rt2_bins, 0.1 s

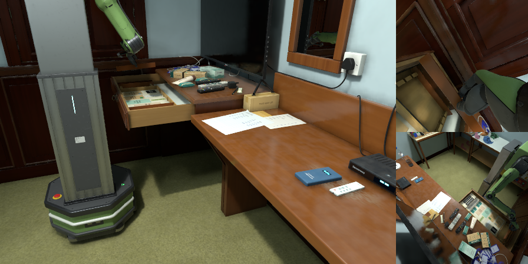R 473 -391 874, 19 -43 -88, 98 11 16, 0, tips 15 40 124, 24 54 125, 6 53 125, -10 43 56. Base. Camera -1602 -138 1226, 87 -30 -39, -33 -94 0

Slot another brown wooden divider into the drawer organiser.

0 126 129 129 128 128 128 255 128 128 128 128 128 128 128 128 128 128 128 128 128 128 128
